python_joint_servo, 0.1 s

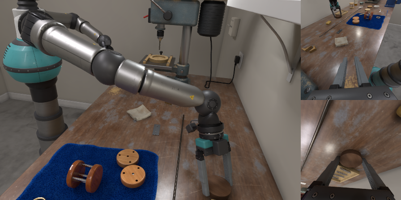R joints 62 70 -80 38 72 -63 74, 315 -710 15, -6 -43 -90, 99 -16 0, 69. L joints 84 43 -105 117 -64 32 -50, 304 -61 102, -15 -77 -61, -98 18 1, 22. Torso joints 308. Camera -61 -915 466, 50 73 -46, 84 -55 4
right.servo_j([1.090, 1.230, -1.402, 0.665, 1.255, -1.108, 1.299])
right.gripper.move(0.069)
left.servo_j([1.465, 0.755, -1.835, 2.040, -1.115, 0.554, -0.867])
left.gripper.move(0.022)
torso.move(0.308)

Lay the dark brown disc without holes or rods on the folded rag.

right.servo_j([1.107, 1.280, -1.402, 0.771, 1.228, -1.146, 1.352])
right.gripper.move(0.064)
left.servo_j([1.465, 0.756, -1.836, 2.042, -1.116, 0.554, -0.867])
